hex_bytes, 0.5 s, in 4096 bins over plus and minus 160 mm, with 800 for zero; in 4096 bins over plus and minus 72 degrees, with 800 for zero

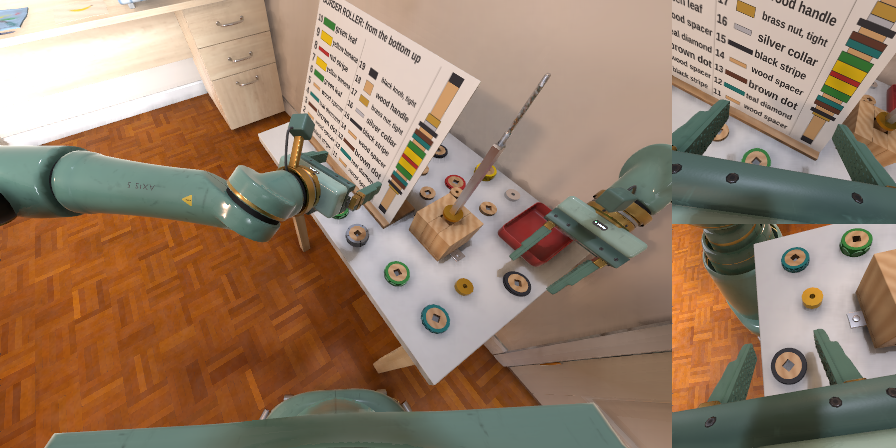R 342 414 165, -59 70 -40, -56 0 83, 62. L 20 340 322, 55 47 69, 78 1 -63, 110. Base. Camera 1183, 0 85 53, 100 0 0

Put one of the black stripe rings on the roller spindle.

76C7C387081F7FE7DC6FE800800800800800800000800800800
